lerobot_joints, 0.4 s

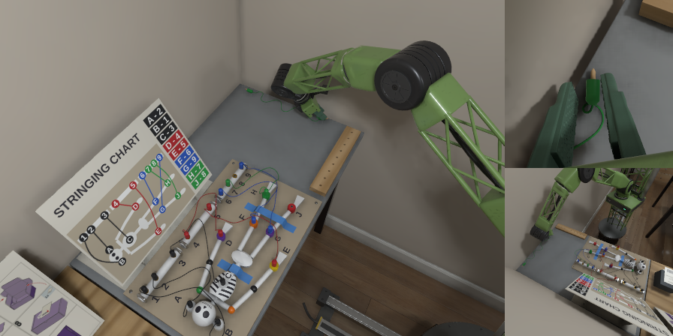R joints -1 61 68 -35 76 136, 997 -123 20, -31 -56 -77, -88 48 0, 24. Torso joints 548. Base. Camera 400 695 979, 47 -38 -80, -62 -78 0
{"j1.pos": -0.7, "j2.pos": 61.0, "j3.pos": 68.3, "j4.pos": -35.2, "j5.pos": 76.0, "j6.pos": 136.0, "grip.pos": 23, "t1.pos": 548.1, "forward.pos": 0.0, "left.pos": 0.0, "turn_left.pos": 0.0}

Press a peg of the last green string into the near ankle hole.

{"j1.pos": -0.7, "j2.pos": 62.1, "j3.pos": 67.9, "j4.pos": -35.0, "j5.pos": 75.7, "j6.pos": 136.6, "grip.pos": 23, "t1.pos": 548.2, "forward.pos": -0.1, "left.pos": 0.1, "turn_left.pos": 0.0}
